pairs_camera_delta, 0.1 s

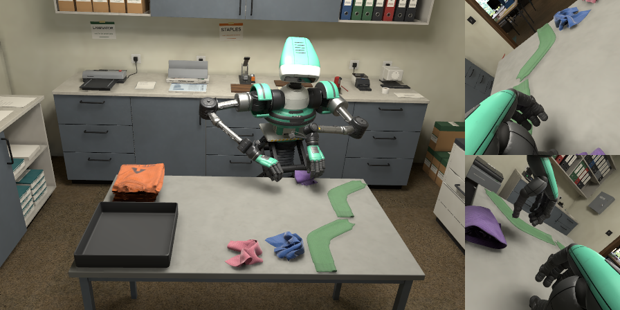R 214 114 1967, 30 92 25, 83 -13 -54, 21, tips 15 29 124, 21 65 125, 4 65 125, -13 65 122, -28 68 110. L 387 91 1961, -3 92 40, -17 -40 90, 42, tips 15 -18 125, 21 -76 125, 4 -76 125, -13 -76 122, -28 -78 109. Base. Camera 1012, 3 -90 -44

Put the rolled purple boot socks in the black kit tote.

R: position x=+0 y=+0 z=+0 grip=+1 thumb thumb_x=+0 thumb_y=+1 thumb_z=+0 index index_x=+0 index_y=+0 index_z=+0 middle middle_x=+0 middle_y=+1 middle_z=+1 ring ring_x=+0 ring_y=+0 ring_z=+0 little little_x=+0 little_y=+0 little_z=+0 | L: position x=-4 y=-8 z=+20 rotation rx=-0.7 ry=+0.1 rz=-0.2 grip=+3 thumb thumb_x=+0 thumb_y=+1 thumb_z=+0 index index_x=+0 index_y=-2 index_z=+0 middle middle_x=+0 middle_y=-2 middle_z=+0 ring ring_x=+0 ring_y=-2 ring_z=+0 little little_x=+0 little_y=-2 little_z=+0
